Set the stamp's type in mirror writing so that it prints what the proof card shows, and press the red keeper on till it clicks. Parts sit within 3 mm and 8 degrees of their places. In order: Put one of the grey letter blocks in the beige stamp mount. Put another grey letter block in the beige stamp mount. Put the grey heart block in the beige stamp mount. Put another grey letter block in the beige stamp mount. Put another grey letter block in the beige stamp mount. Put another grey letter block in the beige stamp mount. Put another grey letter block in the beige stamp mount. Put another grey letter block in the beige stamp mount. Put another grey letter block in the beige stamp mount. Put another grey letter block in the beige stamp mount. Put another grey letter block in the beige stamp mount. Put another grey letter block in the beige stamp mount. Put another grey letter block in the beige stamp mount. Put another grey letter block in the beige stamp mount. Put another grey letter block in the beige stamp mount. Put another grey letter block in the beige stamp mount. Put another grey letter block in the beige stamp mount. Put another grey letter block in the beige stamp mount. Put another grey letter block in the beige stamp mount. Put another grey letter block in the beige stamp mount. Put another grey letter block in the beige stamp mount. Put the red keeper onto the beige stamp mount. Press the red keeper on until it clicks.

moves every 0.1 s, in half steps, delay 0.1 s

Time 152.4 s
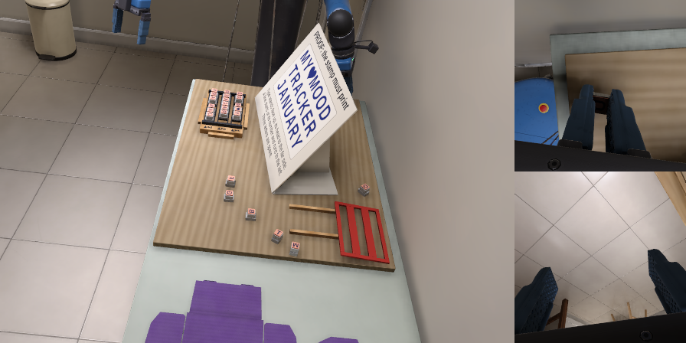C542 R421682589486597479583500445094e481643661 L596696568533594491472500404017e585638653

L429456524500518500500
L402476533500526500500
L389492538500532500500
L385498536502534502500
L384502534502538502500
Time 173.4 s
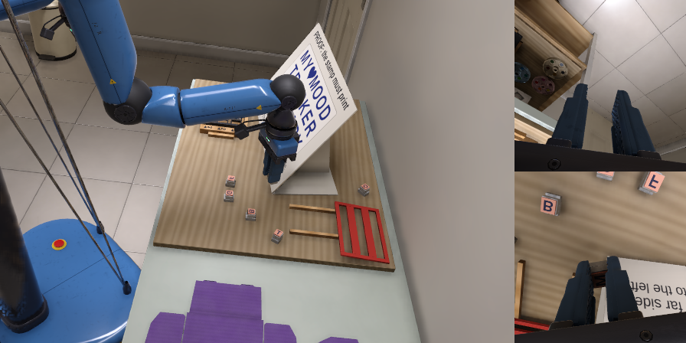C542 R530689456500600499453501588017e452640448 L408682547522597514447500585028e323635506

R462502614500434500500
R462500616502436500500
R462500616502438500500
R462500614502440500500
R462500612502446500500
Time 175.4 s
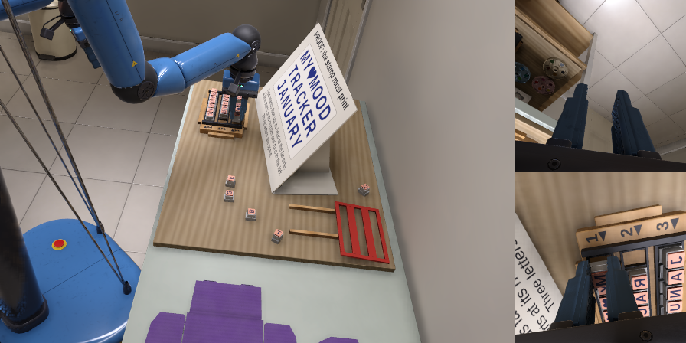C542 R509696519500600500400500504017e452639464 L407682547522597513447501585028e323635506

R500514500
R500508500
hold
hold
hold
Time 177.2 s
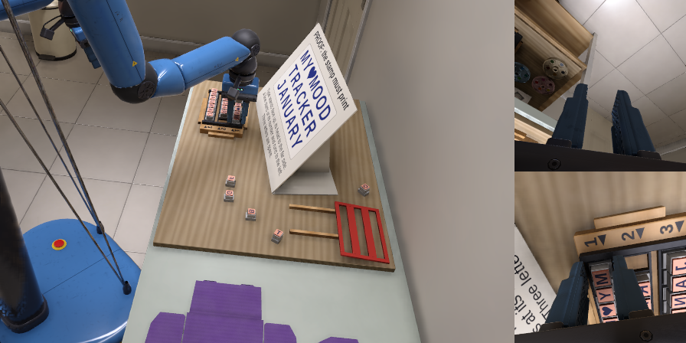C542 R509698519500600500400500504028e452639464 L407682547522597514447501585028e323635506

R500488500500502500500
R500470498
R505458480500510500500
R513456451500524500500
R521464421500538500500
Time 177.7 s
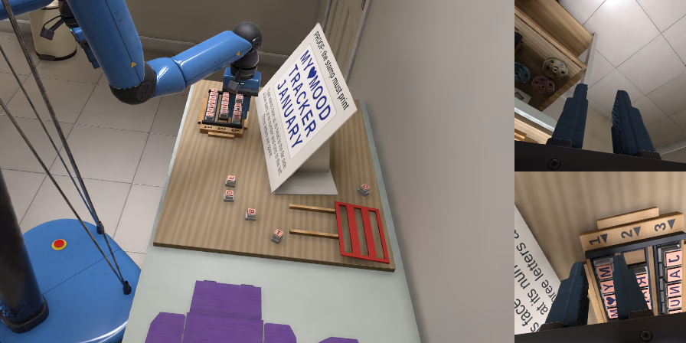C542 R510691516500600500400500510028e451639463 L407682548522597513447501585028e323635506

R529478398500550500500
R532492386500560500500
R532498382498568500500
R534500380498576500500
R534502382500580500500
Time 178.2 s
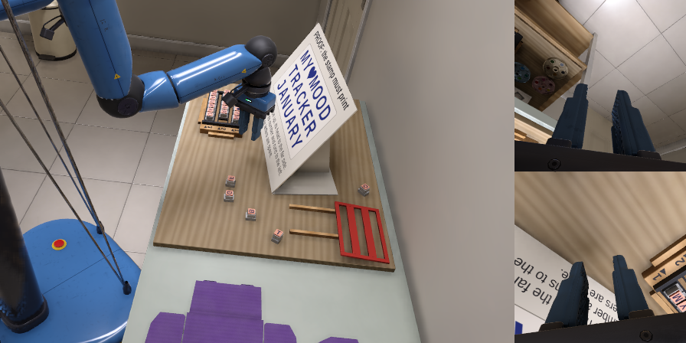C542 R519687487500600500421500561028e447641454 L408681547522597513447501585028e323635506

R534502382498582500500
R534500382498582500500
R534500380498580500500
R534500380498578500500
R534502380498576500500
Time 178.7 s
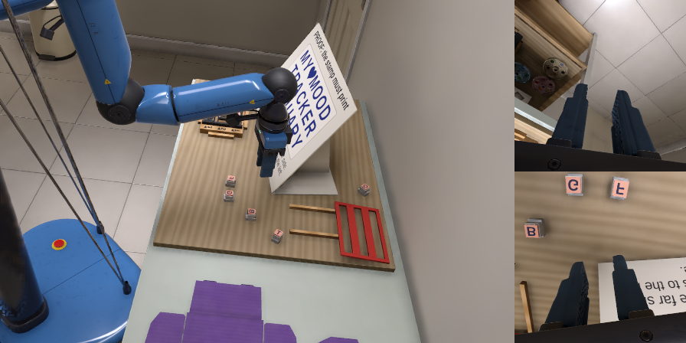C542 R528687454500600500486500599028e448641448 L407682547522597513447501585028e323635506

R534504382500570500500
R531510390500560500500
R528520404498546500500
R521530429498534500500
R513536459498522500500
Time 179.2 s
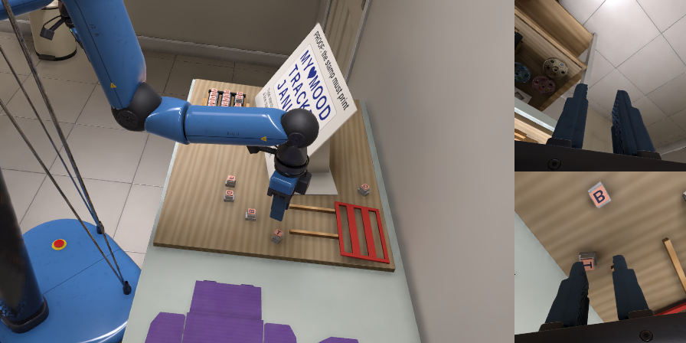C542 R536691425500600501541499591028e458639441 L408681547522597513447501585028e323635506

R507530482498512500500
hold
R500502500
hold
hold
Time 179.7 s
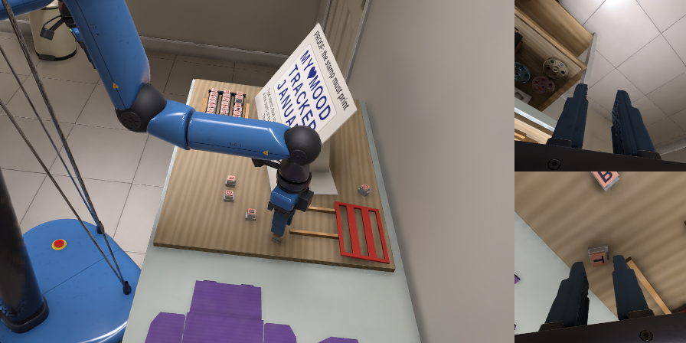C542 R537696421500600500548500588028e460638439 L407682547522597513447501585028e323635506

hold
hold
R502500500
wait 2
R500500498
hold
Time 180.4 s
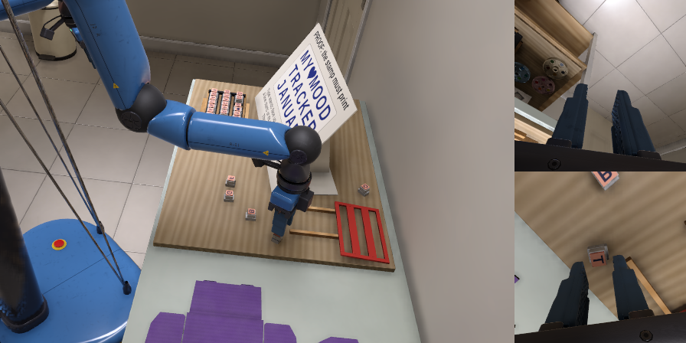C542 R538696421500600500548500588028e460638439 L408682547522597514447501585028e323635506

R500504500
R500520500
R498534500
R498532498
R500520498500502500472
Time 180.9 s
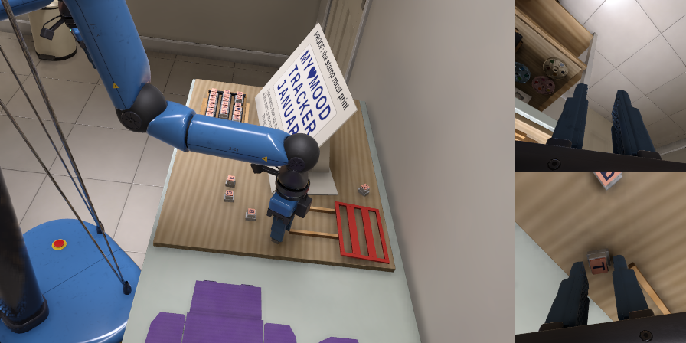C542 R537701421500600500548500588028e460638439 L408682547522597514447501585028e323635506

R500508500
hold
hold
R500500500
hold
R500496500
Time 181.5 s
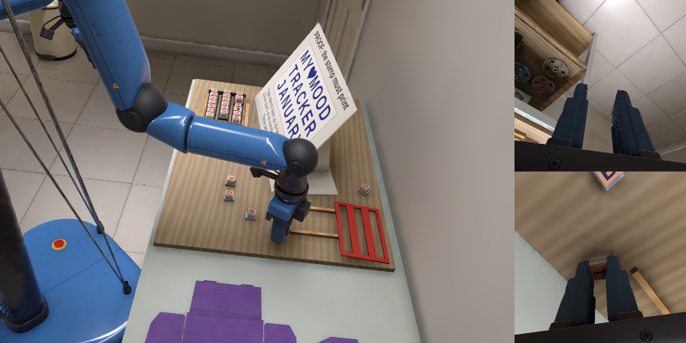C542 R537703421500600500549500587017e460638439 L407682547522597514447501585028e323635506

R500480500
R500460504
R493444522500506500500
R481442547500512500500
R469458578500520500500
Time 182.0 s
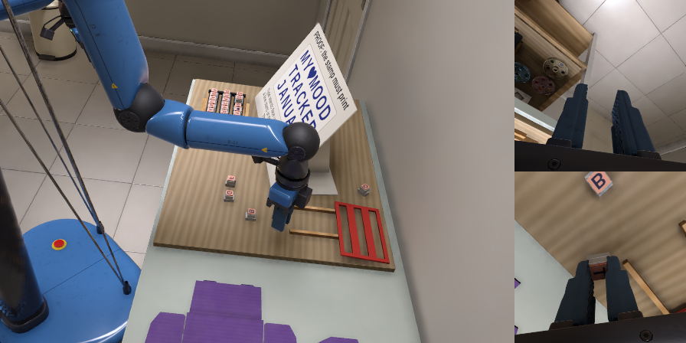C542 R536693424500600500552500586017e459639440 L408682547522597514447500585028e323635506

R461478606500530500500
R456492617500536500500
R454500619502540502500
R454502619502542502500
R454500619502544500500
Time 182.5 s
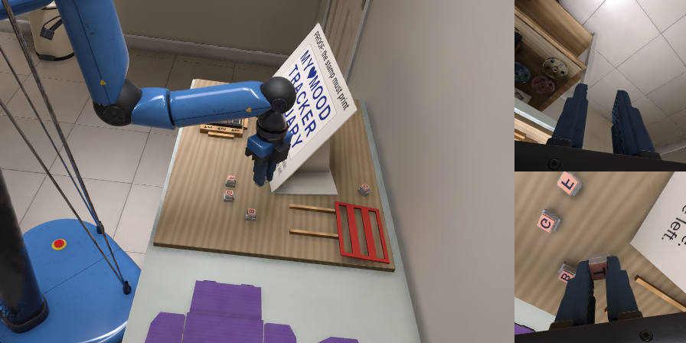C542 R525689453500600499576501565017e447641447 L407682548522597514447500585028e323635506

R456500619502546500500
R454502621502546500500
R454500621502546500500
R456500619502544500500
R456500619502540500500
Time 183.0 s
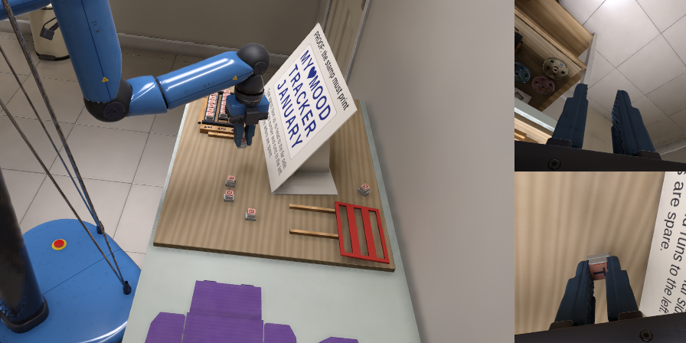C542 R512689486500600499596500528017e442642450 L407682547522597514447500585028e323635506

R456502617502538500500
R459504607502532500500
R466504594502524500500
R475508571502516502500
R483512547502510502500
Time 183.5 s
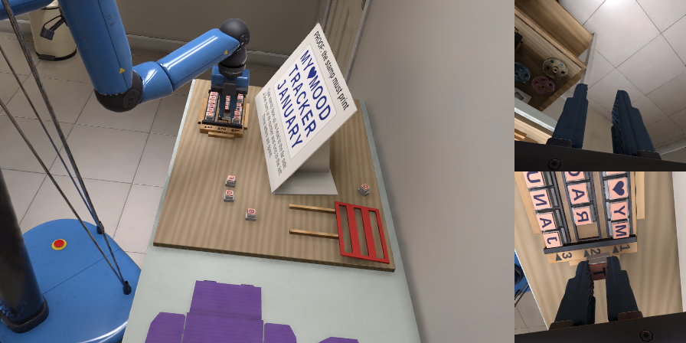C542 R502690515500600499600500499017e445641458 L407682548522597514447500585028e323635506

R490508525
hold
hold
hold
R500512500
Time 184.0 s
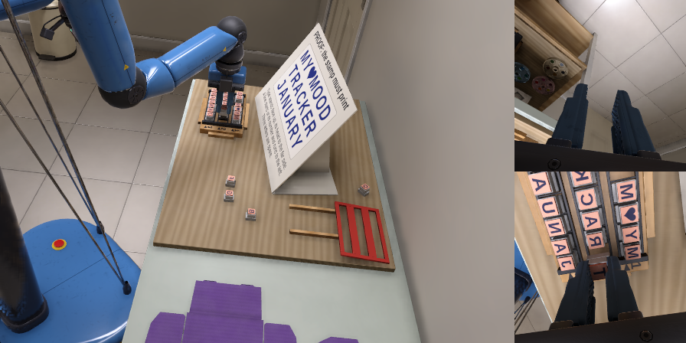C542 R500691519500600500600500496017e446640461 L408682547522597514447500585028e323635506

R498524500500500498500
R498526500
R500522500
R500518500
R500514500
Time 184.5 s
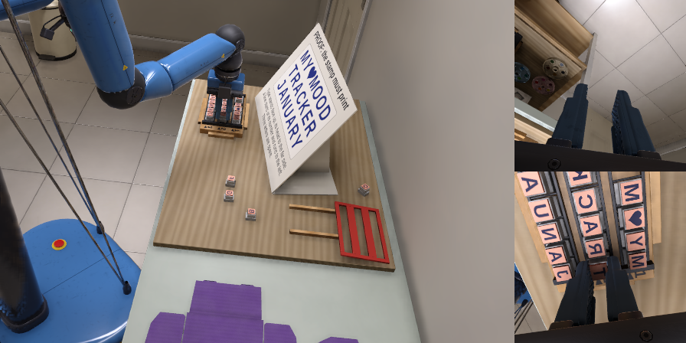C542 R500697519500600500600500496017e446640460 L407682547522597514447501585028e323635506

R500508500
hold
R500500500
hold
R500500500498500500511
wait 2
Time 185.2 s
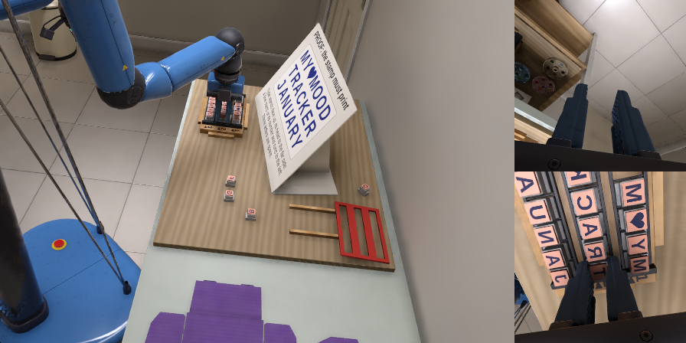C542 R500699519501600500600499496017e446640460 L407682547522597514447501585028e323635506

hold
hold
hold
R500498500
R500486500
R500472500
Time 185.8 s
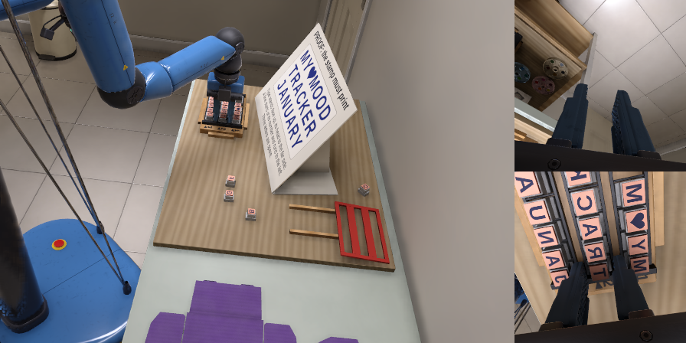C542 R500699519500600499600500496028e446640461 L407682547522597514447501585028e323635506

R500462500
R500458500
R500472500
hold
hold
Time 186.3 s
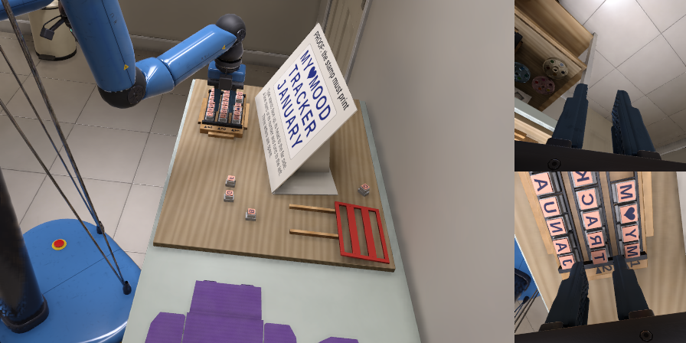C542 R500690519501600500600499496028e446640461 L407682547522597514447501585028e323635506

hold
L500502500
R500498498e500510500 L500510500e500510500
Re502522500 L500520500e500522500
Re504528502 L500526500e500530500
R500498502e504528504 L500526500e500528500
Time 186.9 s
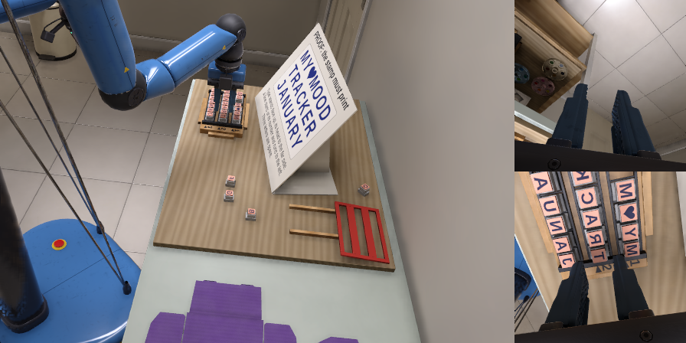C542 R500690519501600499600499496028e446643461 L407684547522597514447501585028e323637506

R500500502e504524504 L500524500e500524500
R500502500e502516502 L500516500e500516500
hold
hold
R500498500
